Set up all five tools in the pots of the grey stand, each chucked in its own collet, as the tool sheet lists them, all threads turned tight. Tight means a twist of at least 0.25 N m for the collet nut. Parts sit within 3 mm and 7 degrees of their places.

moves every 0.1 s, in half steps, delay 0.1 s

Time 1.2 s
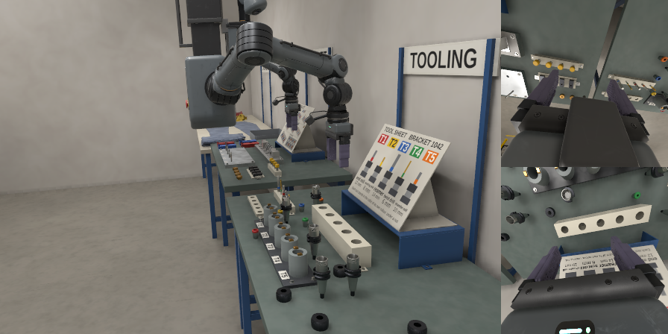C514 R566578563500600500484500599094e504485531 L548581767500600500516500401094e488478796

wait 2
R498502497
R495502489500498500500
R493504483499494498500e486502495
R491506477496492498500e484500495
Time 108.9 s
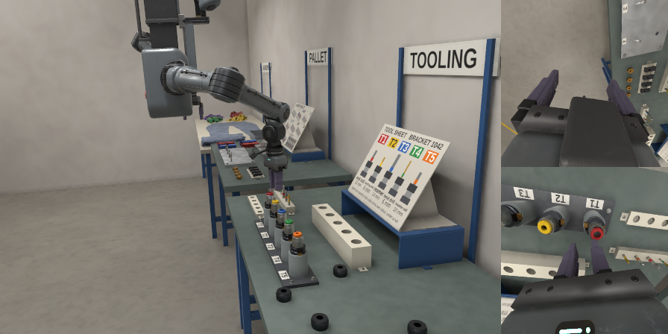C514 R519614620500600500453500588027e482512563 L410571838500600500597500475094e358461802

R510506602500482500500
R511506601500482500500
R511506601500482500500
R511508601500482500500e556508580
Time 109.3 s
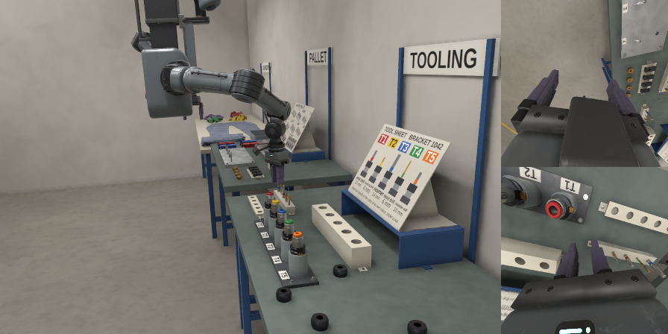C514 R522615645500600499440501580027e500515582 L410571838500600500597500475094e358461802

R511508601500482500500e552506588
R511506601500482500500e545506589
R510506602501482502500e536510587
R510508599500482500500e530510589
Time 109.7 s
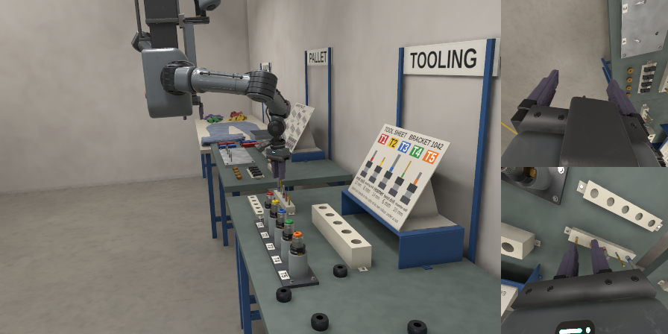C514 R524617667500600500430500571027e511517603 L410571838500600500597500475094e358461802

R511510601502484499500e525512596
R511512596502484499500e518512593
R510514592500482500500e512510591
R508518576500482500500
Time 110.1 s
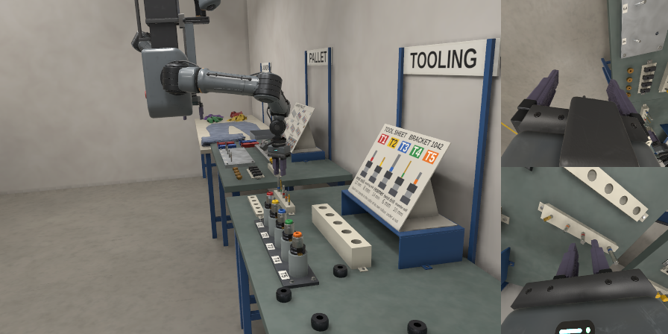C514 R527620689500600500421500561027e515519624 L410571837500600500597500475094e358461802

R507520557500482500500
R505518534500486500500
R503514518502492499500
R502508506502496499500
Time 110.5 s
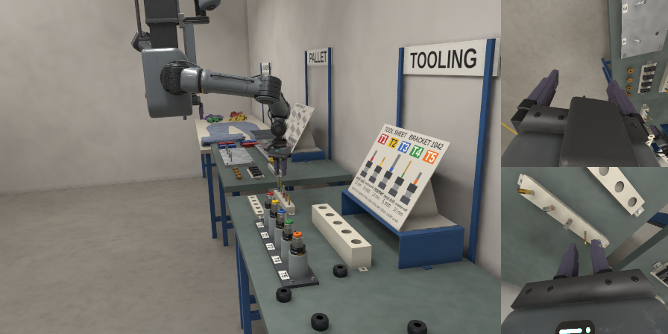C514 R528623697500600500415500553027e515521633 L410571838500600500597500475094e358461802

hold
hold
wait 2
R500516500
R498532501
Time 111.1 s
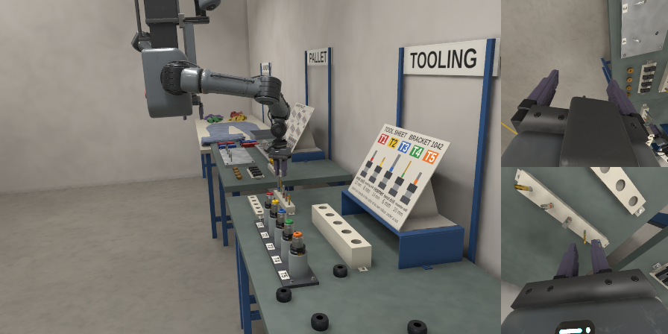C514 R528624697500600500415500552027e515522633 L410571838500600500597500475094e358461802

R497538500
R500536500
R500528500
R498516501
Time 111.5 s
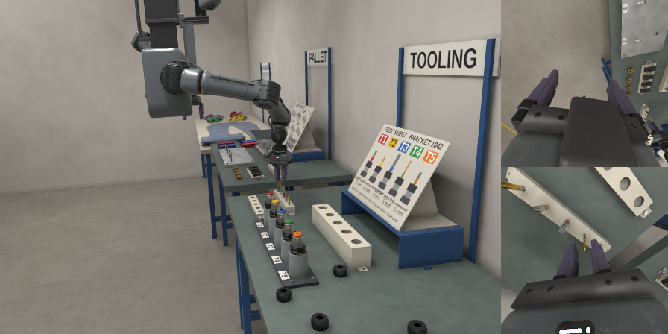C514 R528632697500600500415500552027e514527635 L410571837500600500597500475094e358461802

R500508500
hold
hold
R500500500500500500473
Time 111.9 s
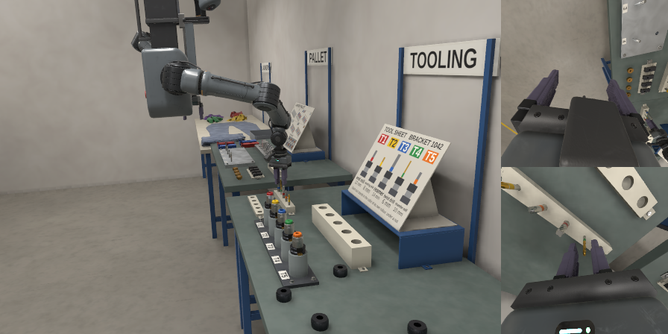C514 R527634698500600500415500552027e513528635 L410571838500600500597500475094e358461802

hold
hold
hold
hold
hold
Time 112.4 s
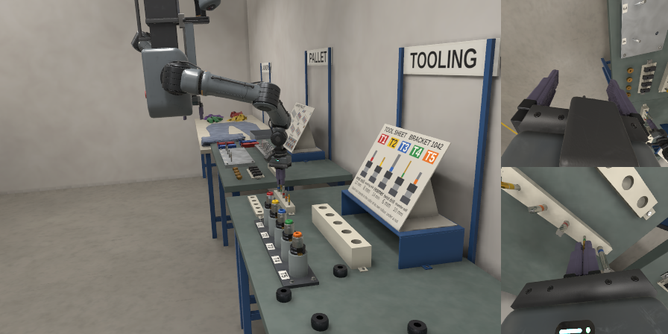C514 R528634697500600500415500552005e513528635 L410571838500600500597500475094e358461802

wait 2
R500476500
R500448500e510464493
R502422496
R502406489
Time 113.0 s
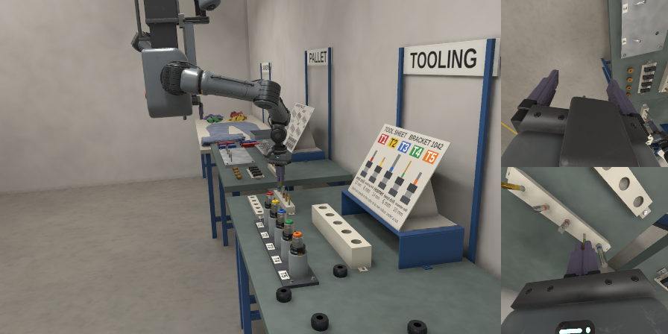C514 R527626697500600500415500552005e515521633 L410571838500600500597500475094e358461802

R503404470
R506410454e503432446
R508424432e498420437
R509438417e490420428
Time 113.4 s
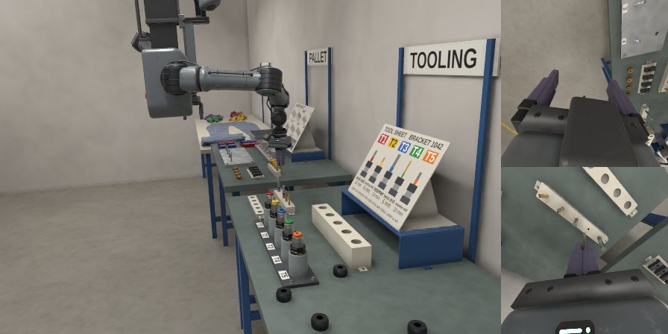C514 R528608691500600500415500552005e516511625 L410571838500600500597500475094e358461802

R509456404e482442417
R510470399e475468412
R512482397e471484412
R512492395e465490412
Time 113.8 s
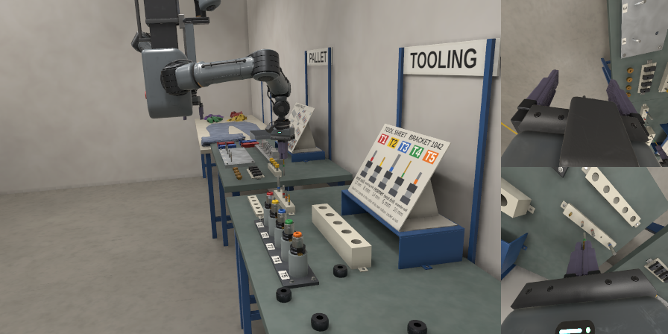C514 R531597668500600500415500552005e510498601 L410571837500600500597500475094e358461802

R512496395
R512494395
R512496395
R512496395
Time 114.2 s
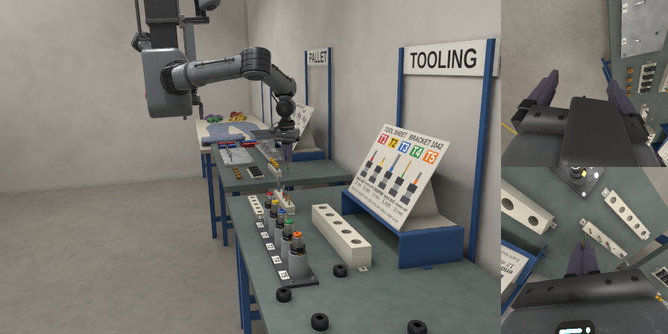C514 R533595645500600500415500552005e501497583 L410571838500600500597500475094e358461802

R512496395e451494439
R512494395
R514494393
R512496395
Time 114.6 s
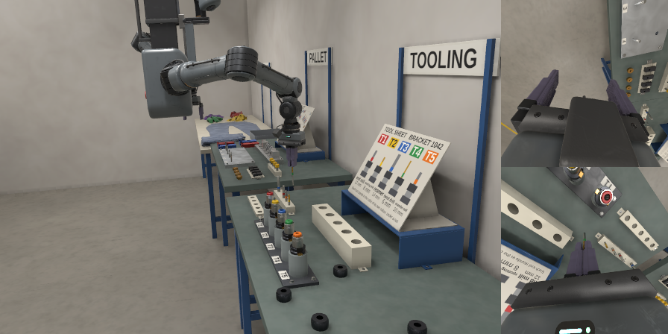C514 R536594622500600501415500552005e489497570 L410571838500600500597500475094e358461802

R511496396
R512494395
R512494395
R509496394
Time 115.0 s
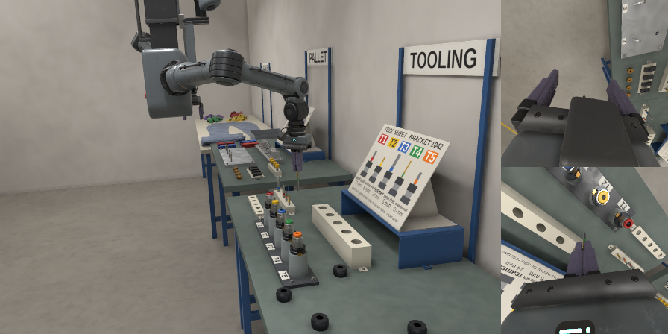C514 R538593601500600501415500552005e481499563 L410571838500600500597500475094e358461802

R502496394
R492496394
R477498398
R465500402
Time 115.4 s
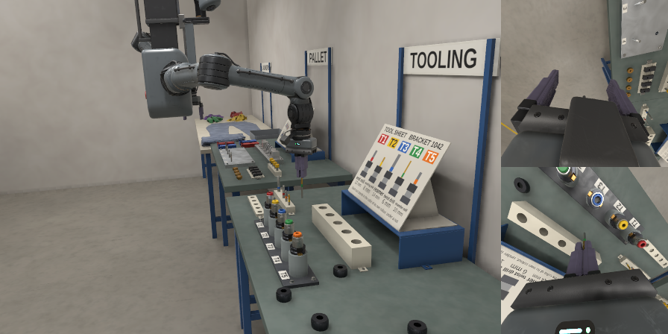C514 R539592577500600501415500552005e472502557 L410571838500600500597500475094e358461802

R457502407
R454506413
R459510426
R466512443
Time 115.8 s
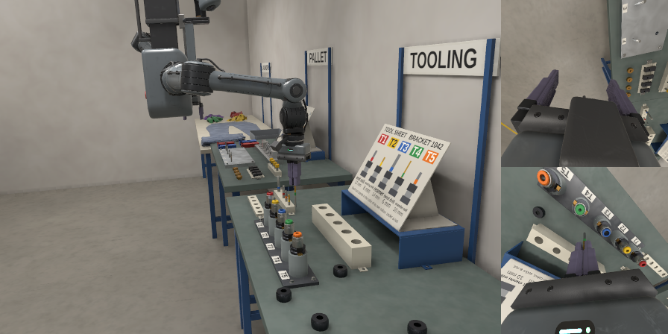C514 R529593554500600501415500552005e457507550 L410571837500600500597500475094e358461802

R480514465
R489514481
hold
R499502498
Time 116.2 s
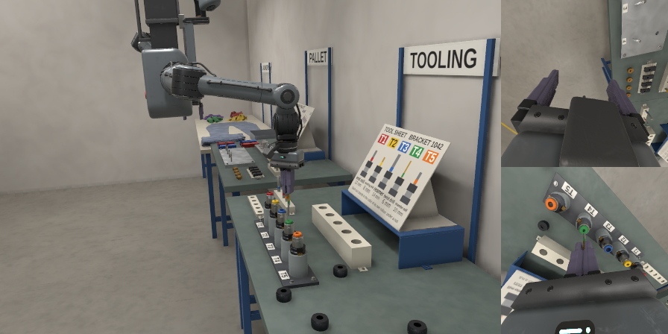C514 R524596548500600500415500552005e455508549 L410571838500600500597500475094e358461802

hold
hold
hold
R503508500
R503516500
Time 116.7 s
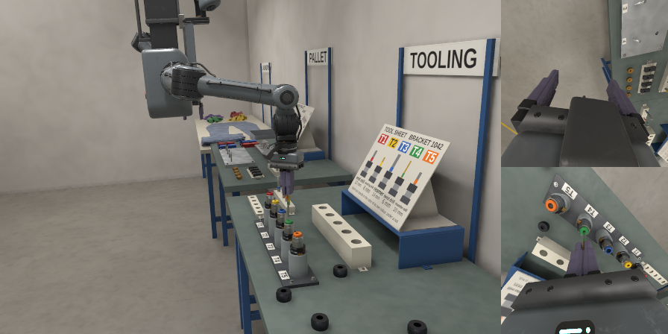C514 R525597548500600500415500552005e455508550 L410571837500600500597500475094e358461802

R500518500
R499520498
R500524500
R500526500
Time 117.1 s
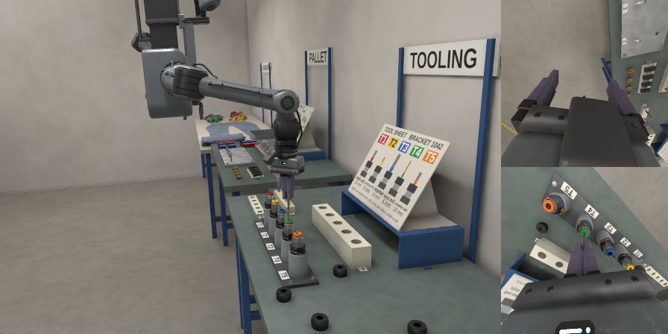C514 R525602548500600500415500552005e456508550 L410571837500600500597500475094e358461802

R500528500
R500530500
R500522500
R500512500
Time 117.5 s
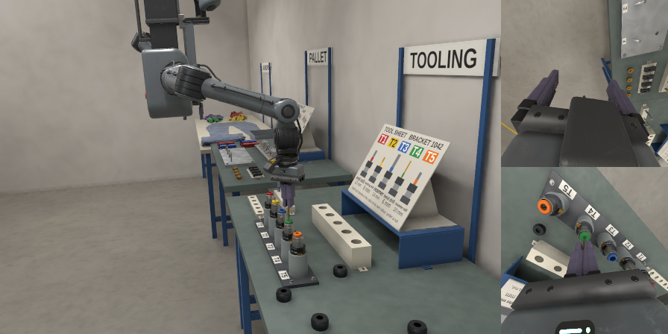C514 R525607548500600500415500552005e457509550 L410571838500600500597500475094e358461802

R500506500
hold
hold
R500504500500500500515
hold
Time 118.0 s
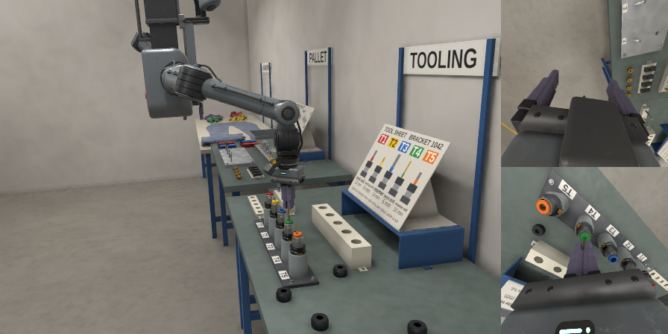C514 R525608547500600500415500552005e458509551 L410571837500600500597500475094e358461802

hold
hold
hold
hold
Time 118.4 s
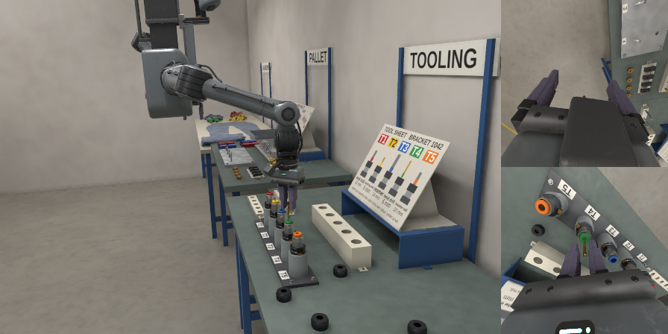C514 R525608548500600500415499552020e458509551 L410571838500600500597500475094e358461802

R500498500
hold
hold
R500478500
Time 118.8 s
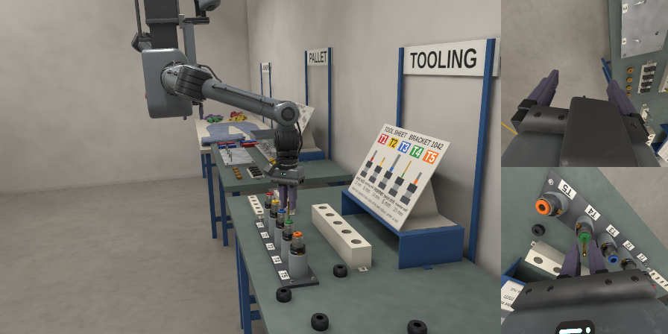C514 R525608548500600500415500552020e458509551 L410571838500600500597500475094e358461802

R500456500
R501450504
R502456516500500500508
R504476539
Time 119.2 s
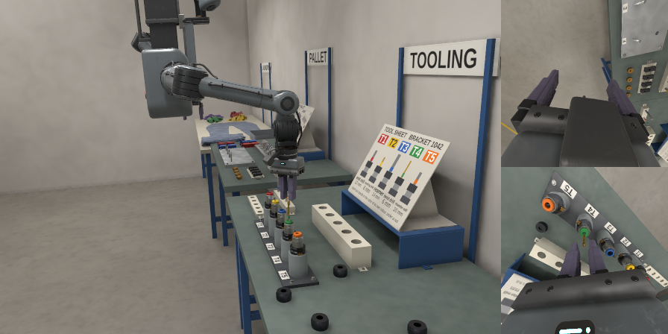C514 R525598549500600500415500552020e455508550 L410571837500600500597500475094e358461802

R504500564
R507516584
R507522594
R507526599
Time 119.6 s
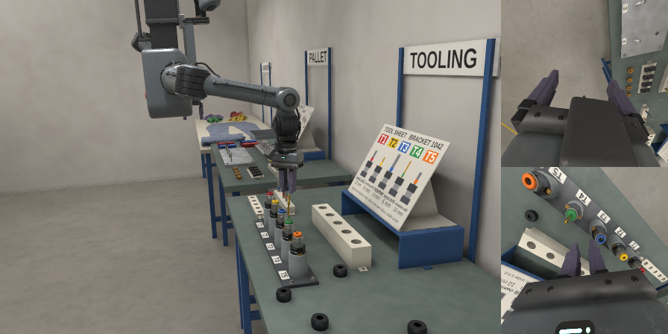C514 R526600563500600500415500552020e457508550 L410571838500600500597500475094e358461802

R509526600500500500500
R509526600e550492521
R507526599e555490524
R507526599e560494531
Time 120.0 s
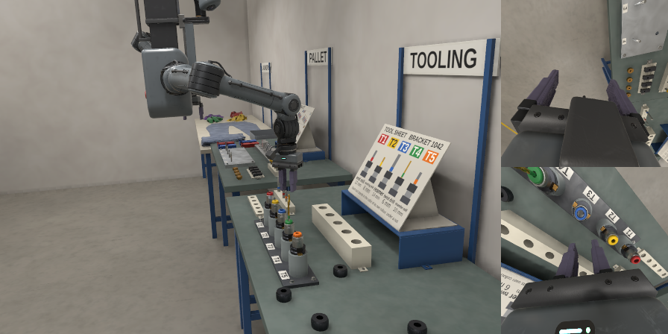C514 R528606586500600500415500552028e467507554 L410571837500600500597500475094e358461802

R507526599e562498534
R507526599
R509524600
R507524599
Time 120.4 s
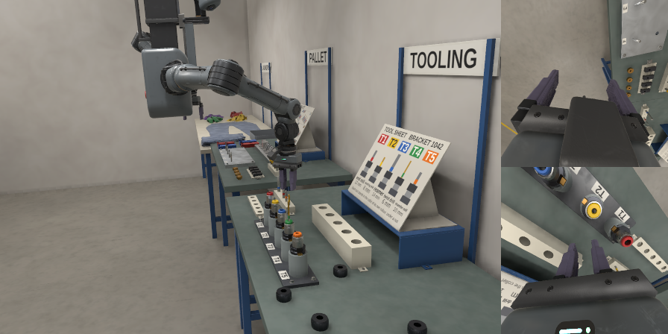C514 R530612610500600500415500552028e485507565 L410571838500600500597500475094e358461802

R507526599
R507526599e562512564
R507526599e562508571
R510524599e557514575
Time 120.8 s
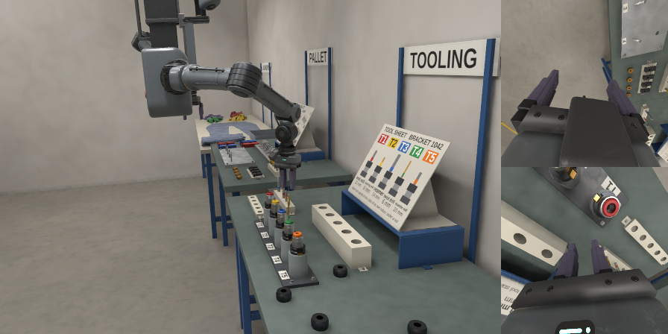C514 R531617629500600500415500552028e495509575 L410571838500600500597500475094e358461802

R508524596
R509522597
R507526591
R506530572
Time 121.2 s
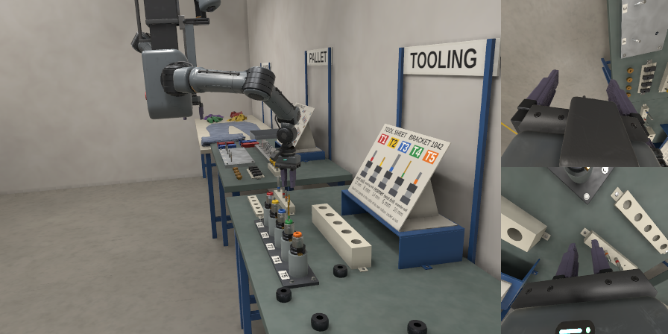C514 R533623651500600500415500552028e507513592 L410571838500600500597500475094e358462801

R503534548
R500530524
R501520509
R501510502
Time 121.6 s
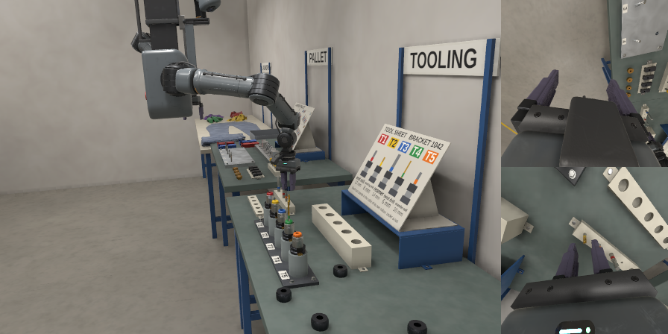C514 R534629660500600500415500552028e511519603 L410571838500600500597500475094e358462801

hold
R500502500
hold
hold
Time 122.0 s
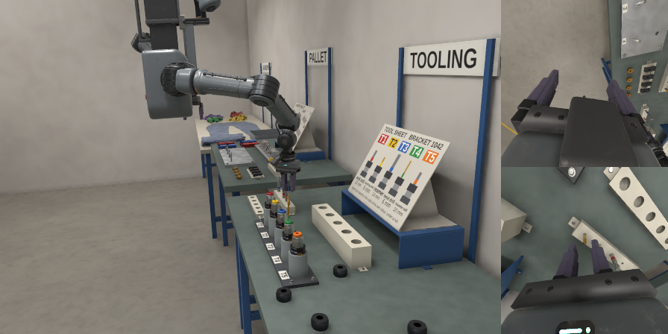C514 R534630661500600500415500552028e511520604 L410571838500600500597500475094e358462801

hold
R500514500
R499530498
R497538500
R498536501
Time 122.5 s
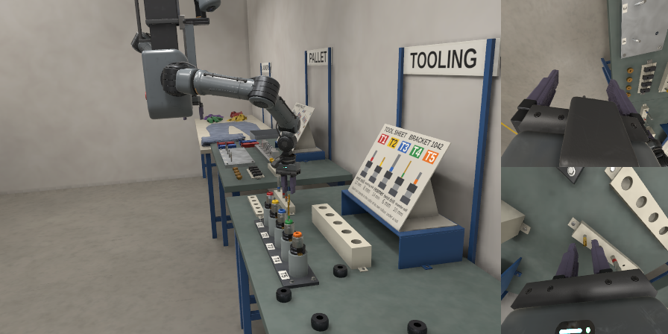C514 R534635660500600500415500552028e511523605 L410571838500600500597500475094e358462801

R500528500
R501516502
R500508500
hold
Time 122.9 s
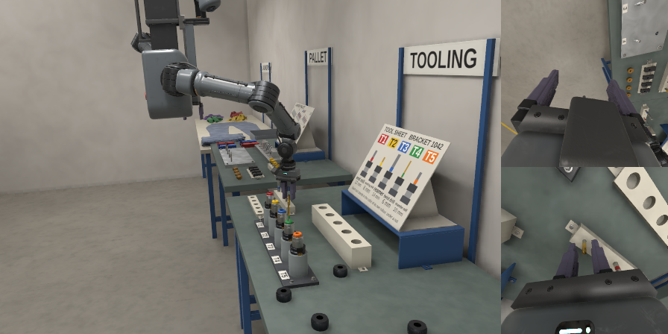C514 R533640661500600500415500552028e510526606 L410571838500600500597500475094e358462801

hold
R502498499500500500472
R500500500
hold
R500502500
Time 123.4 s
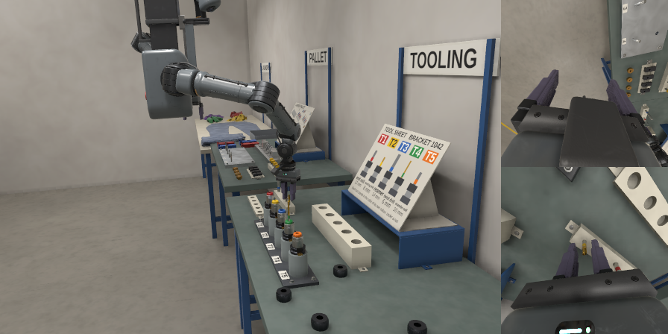C514 R533640661500600500415500552023e510526606 L410571838500600500597500475094e358462801

hold
hold
hold
hold
R500478500
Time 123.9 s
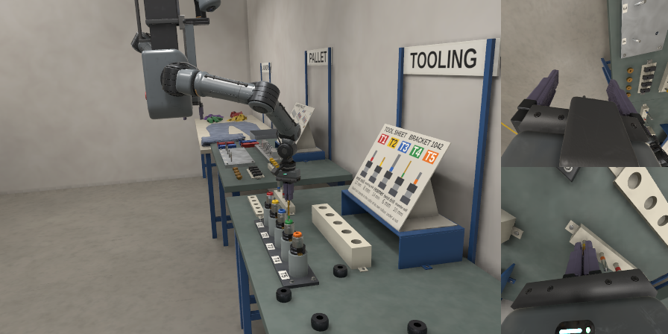C514 R534640660500600500415500552007e510526606 L410571838500600500597500475094e358462801

R500454500
R501430494e501452477
R499416486
R500416463
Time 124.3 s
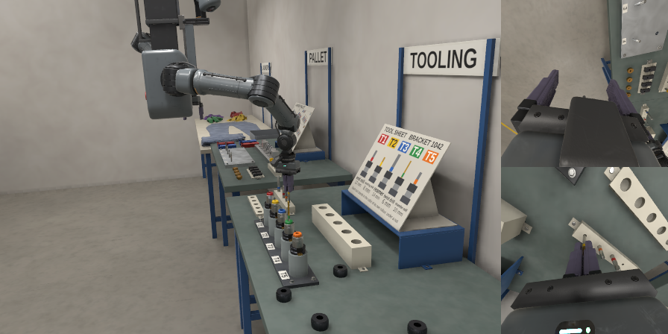C514 R534626659500600500415500552007e510517601 L410571838500600500597500475094e358462801

R499430441
R498446422
R498458412
R496464406e454472427
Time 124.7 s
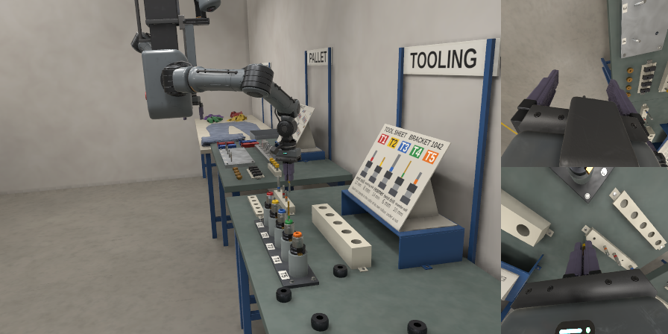C514 R533613643500600500415500552007e503510585 L410571838500600500597500475094e358462801

R492468407
R486470409
R476472409
R467470410
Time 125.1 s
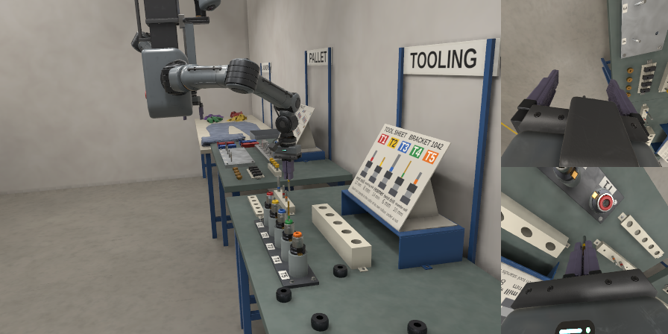C514 R530606623500600500415500552007e490506570 L410571838500600500597500475094e358461802

R460472415
R458476419
R456484423
R463494435
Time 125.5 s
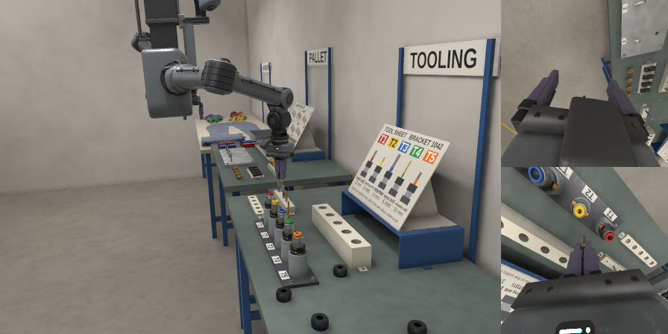C514 R522601606500600500415500552007e476505559 L410571838500600500597500475094e358461802

R470502452
R483508473
R492514486
hold
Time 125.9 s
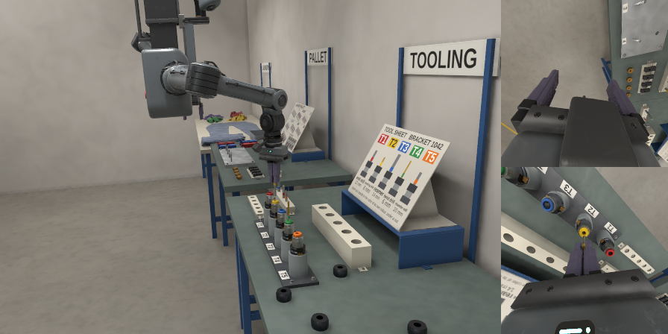C514 R516602597500600500415500552007e465507553 L410571838500600500597500475094e358461802

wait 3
R500500500
hold
hold
R500508500
R500516500
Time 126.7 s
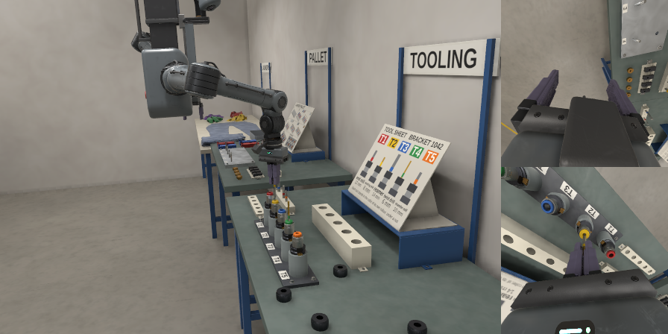C514 R516603597500600500415500552007e465508553 L410571838500600500597500475094e358461802

R500520500
R500520500
R500522500
R500526500
